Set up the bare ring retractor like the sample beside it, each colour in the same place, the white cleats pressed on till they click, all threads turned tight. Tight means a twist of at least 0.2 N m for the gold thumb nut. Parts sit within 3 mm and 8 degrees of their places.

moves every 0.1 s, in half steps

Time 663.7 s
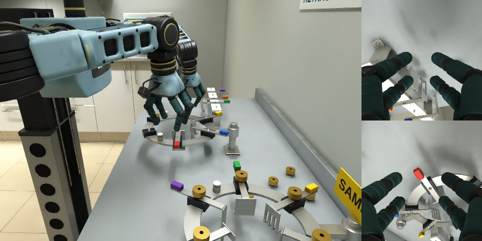C523 R491566400508599514416499554049t519468631i519533631m481532631r481468631e434519340 L512587504509597523406500535023t518520631i519480631m481480631r481520631e480516562

R497492477 L534490515500370500500e519504468
L532492517500368500500e513500476
L530492516500368498500e508502485
L530492514500368498500
L528492514500368498500
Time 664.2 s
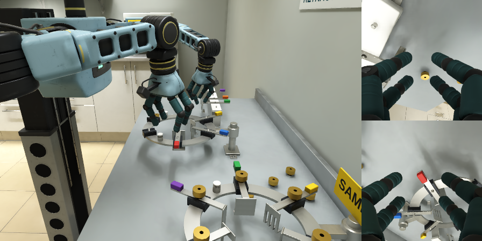C523 R491565399508599513416500554049t519468631i519533631m481532631r481468631e431519340 L518585507485597520420500440024t518520631i519480631m481480631r481520631e482517557

L528492516500368500500
L526492518500368500500
L526494518500368498500
L526494516500368498500
L524494515500368498500e484502528
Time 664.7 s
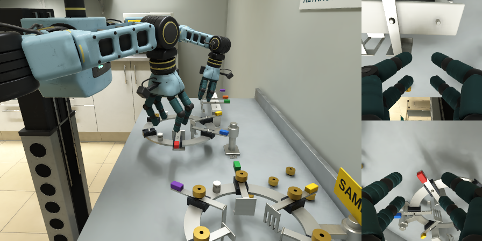C523 R491565399508599513416500554049t519468631i519533631m481532631r481468631e431519340 L524584509475597498508500400024t518520631i519480631m481480631r481520631e481520560

L524494515500370500500e477496533
L524494515500368500500e477492533
L524494515500368500500
L522492513500368500500
L522492513500368500500
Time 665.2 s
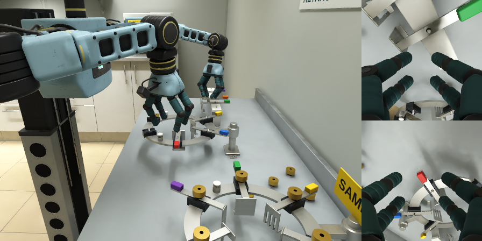C523 R491565399508599513416500554049t519468631i519533631m481532631r481468631e432520340 L530583512489597479588500453024t518520631i519480631m481480631r481520631e476519568

L522494513500368500500
L524494513500368500500
L526494514500368500500
L526496514500368500500
L529496512500368500500e498480500
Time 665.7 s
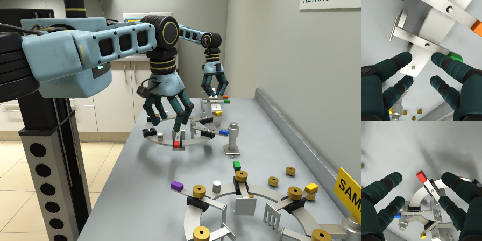C523 R491565399508599513416500554049t519468631i519533631m481532631r481468631e432519340 L537582515512597479587500549024t518520631i519480631m481480631r481520631e471517573

L531496512500368500500
L533498513500368500500
L533504513500374498500
L531510510500398498500
L525514508500428498500
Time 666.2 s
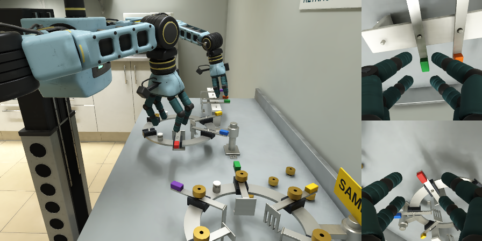C523 R491565399508599513416500554049t519468631i519533631m481532631r481468631e432519340 L545583518524597497516500599024t518520631i519480631m481480631r481520631e474514569

L516512504500460500500
hold
hold
L498500502
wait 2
L500508500498500498500
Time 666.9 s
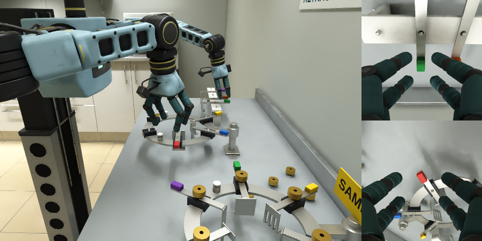C523 R491565399508599513416500554049t519468631i519533631m481532631r481468631e432519340 L546584518524597500504500600024t518520631i519480631m481480631r481520631e476514567

L504518499
L506528499
L506530499
L504528499
L504524501t500495500i500504500m500505500r500495500
